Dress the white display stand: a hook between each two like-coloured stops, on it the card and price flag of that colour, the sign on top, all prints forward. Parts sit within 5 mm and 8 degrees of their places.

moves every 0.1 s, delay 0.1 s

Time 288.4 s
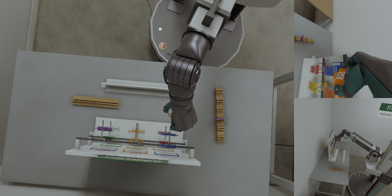C584 R519724257460590480565511425028t514512622i515578623m507532570r492528564l483531556e527682306

R478490491496482499500t501511498
R477492490496482499500
R477493490497482499500
R478493489497483499500
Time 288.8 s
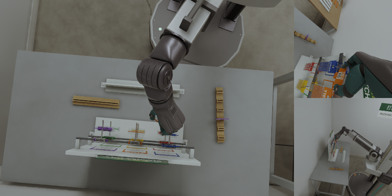C584 R509720253469588465583507444028t515512622i515578623m507532570r492528564l483531556e511680302

R478494488497483499500
R477496488497482499500
R477498487496482498500
R477499486496483498500
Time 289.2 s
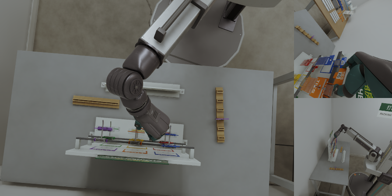C584 R500717248482587454595503469028t515512622i515578623m507532570r492528564l483531556e494679294

R479502486497485499500
R481505487498486499500
R487508489499491499500
R493509492499495499500
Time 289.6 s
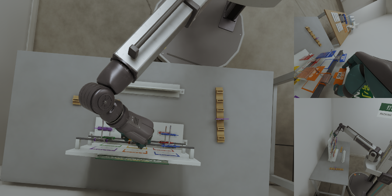C584 R492719242495585447600501491028t515512622i515578623m507532570r492528564l483531556e482681285

R497506496
R499502498
hold
hold
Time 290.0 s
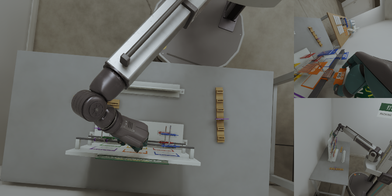C584 R491721240497584447600500493028t515512622i515578623m507532570r492528564l483531556e480683284

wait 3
R500500500
hold
hold
R500502500
R499503501501501499500
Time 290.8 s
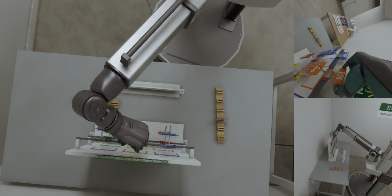C584 R491721240496585447600500493028t515512622i515578623m507532570r492528564l483531556e481683284

R499504501
R499506500
R500506500500499500500
R500504500
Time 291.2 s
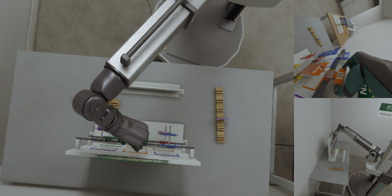C584 R491723241497585447600499493028t515512622i515578623m507532570r492528564l483531556e480685284

hold
hold
hold
R499502499500499500500
R499503499499498500500
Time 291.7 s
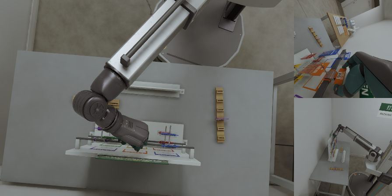C584 R491724241497585447600499493028t515512622i515578623m507532570r492528564l483531556e480686284

R499503499499497500500
R500503500500497500500t500508499i501488499
R500502500t500503500i500496500r500500499
Rt500499500i500501500r500500501
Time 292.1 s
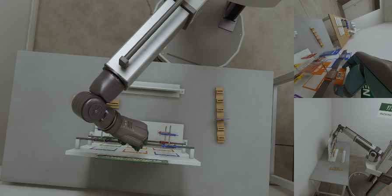C584 R491725241499585447600499497028t515512622i515578623m507532570r492528564l483531556e479687283

Rr499500500
Ri500501500r500500499
Rt500499500r500500499
Rt500497500i500503500
Rt500494500i500506500m500501505r500500503l500500503
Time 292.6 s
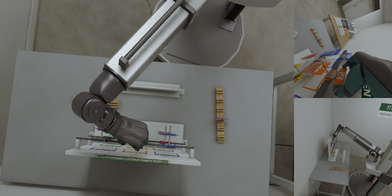C584 R491725241499585447600499497032t514510622i515581623m507532570r492528565l483531556e479687283

Rt501496499i501506499m500502509r500499505l500500505
Rm499502509r499502508l500501510
Rt500501500i500503500m499502508r499501506l500500506
Rm499502507
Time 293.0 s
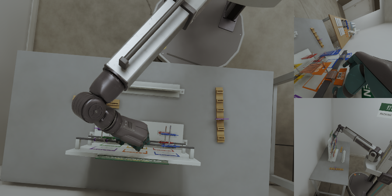C584 R491725241499585447600499497040t515506622i515587623m507534579r492529572l483531564e479687283

Rt500501500m500502506r500501503l500500502
Rm500501504r500501503l500501503
hold
Rm500500501r500501502l500501502
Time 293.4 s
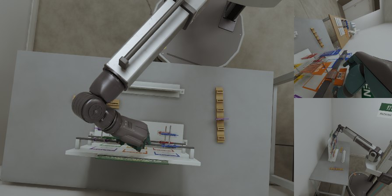C584 R491725241499585447600499497041t515507622i515588622m506536586r492531577l482532568e479687283

Rl500501502
Rl500501502
R500497504l500501503
R501493510l500500502
R505490514500503500500
R511490515500507500500
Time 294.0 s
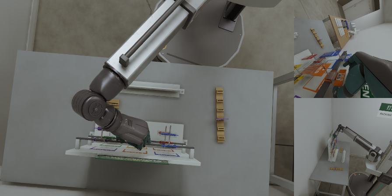C584 R492723244499585447600499497041t515507622i515588622m506536586r492531578l482532570e481684287

R518494512501511501500
R524499509502514501500
R527502506503517501500
R527503505503518500500
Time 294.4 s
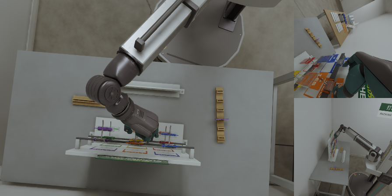C584 R500721249488586450598501478041t515507622i515588622m506536586r492531578l482532570e496683296

R526505504502518500500
R525506504502518500500
R525507504503518500500
R524508503503518500500
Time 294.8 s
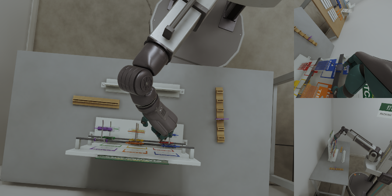C584 R511724251475587458588502452041t515507622i515588622m506536586r492531578l482532570e513685302

R524509503503518500500
R523510502503518500500
R522511502502517500500
R522512502502517500500
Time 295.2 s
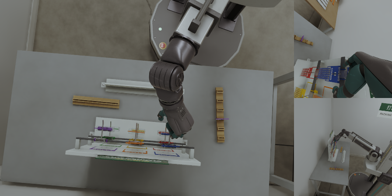C584 R522728253465589471571504430041t515507622i515588622m506536586r492531578l482532570e530688306

R522513502503518499500
R521514501503518499500
R520515501502518500500
R520516501502518500500
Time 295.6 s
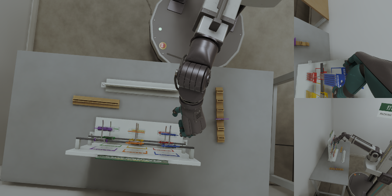C584 R531734254460590484550507414041t515507622i515588622m506536586r492531578l482532570e545692307

R519518501502518500500
R518519501502518499500
R517520501502518499500
R517521501502518500500
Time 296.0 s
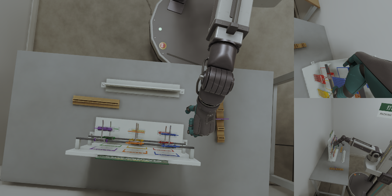C584 R540742255458591498524509403041t515507622i515588622m506536586r492531578l482532570e557699305

R516522501502518500500
R515522500501519500500
R515522500500519501500
R515522500500518501500
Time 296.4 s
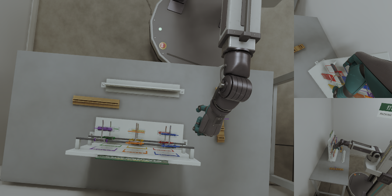C584 R547752256459591512496511401041t515507622i515588622m506536586r492531578l482532570e569706302

R514522500500518501500
R514523500500518501500
R514523500500518501500
R514522500500518501500
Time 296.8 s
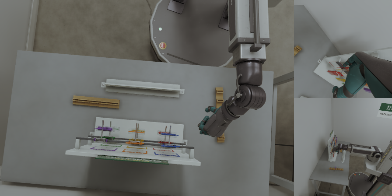C584 R554762257463590523469511406041t515507622i515588622m506536586r492531578l482532570e579715297

R514523500500518502500
R513523500500518502500
R513522501500518502500
R513522501500518502500
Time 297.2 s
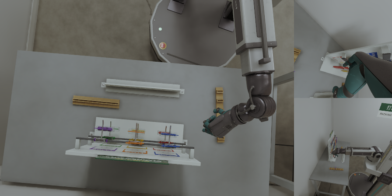C584 R561772257468589532444509418041t515507622i515588622m506536586r492531578l482532570e589724290

R514523501500518501500
R513523501500518501500
R513523501501518502500
R513522501501518502500
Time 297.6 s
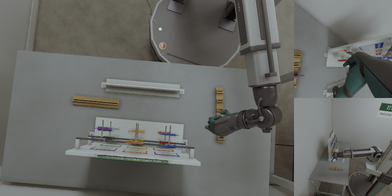C584 R567782258475588540423507437041t515507622i515588622m506536586r492531578l482532570e596733282

R513522501500518502500
R512522501500518502500
R512523501500518501500
R512523501500518501500
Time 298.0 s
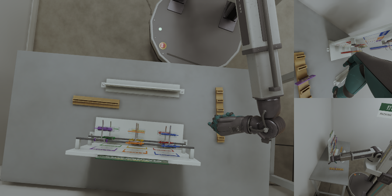C584 R574792259484588545408504460041t515507622i515588622m506536586r492531578l482532570e602742274

R512524501500518502500
R512525501500518502500
R511526501500517502500
R508525500501515501500
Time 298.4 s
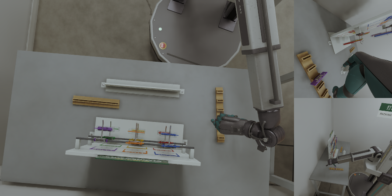C584 R580803260495588548401501487041t515507622i515588622m506536586r492531578l482532570e605753266

R505521500501510501500
R502515500500505500500
R500508500
hold
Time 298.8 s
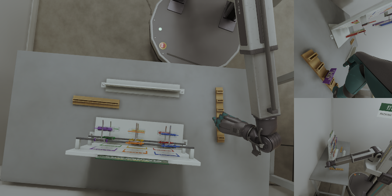C584 R583812260500587549400500500041t515507622i515588622m506536586r492531578l482532570e606760262

R499500499
hold
R499501500
R499506499501499500500
R499512499
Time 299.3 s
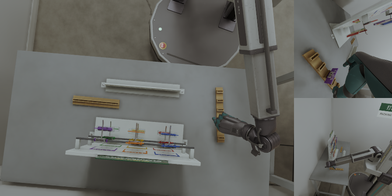C584 R583813260500587549400500500041t515507622i515588622m506536586r492531578l482532570e606761262

R500514499
R499514499i500498500
R499512500t500504500i500495500
R499510500i500494500
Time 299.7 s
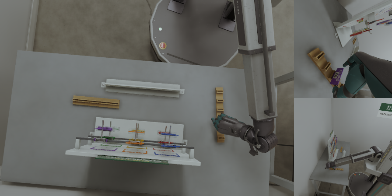C584 R583819260500587549400500499039t515507622i515586622m506536586r492531578l482532570e606766262

R499506500i500493500
Ri500492500
Rt500501500i500492500
Rt500498500i500497500
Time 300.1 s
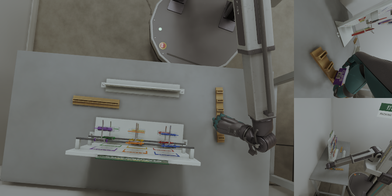C584 R583821260500587549400500499033t515509622i515578623m506536586r492531578l482532570e606768262

Rt500505500i500495500m500500499r500500499l501500500
Rt501510499i501491500m500498496r500499496l501499497
Rt501513499i501488500l502499496
R499495499i501487499m500498496r500499496l502499496
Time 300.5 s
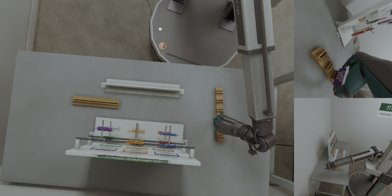C584 R583821260500587549400500499030t515512622i515578623m506535583r492530576l483531568e606767262

R499488500500499500500t500512498i501484498m500498496r500499496l502499496
R497481501500497499500m500499496r500499496l501499496
R493475501500495498500m500499496r500499496l501499496
R487471502501490497500m500499496r500499496l501500497
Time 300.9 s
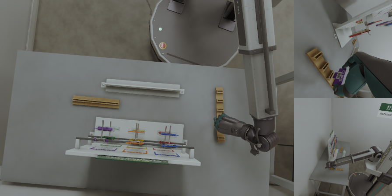C584 R581813260499587549400501495028t516512622i515578623m506533579r492529572l484530562e605760264

R482470503501485497500m500499496r500499496l501500497
R480471504501483496500m500499496r500499496l500500498
R479472505502482496500m500499496r500499496
R479473505502482496500
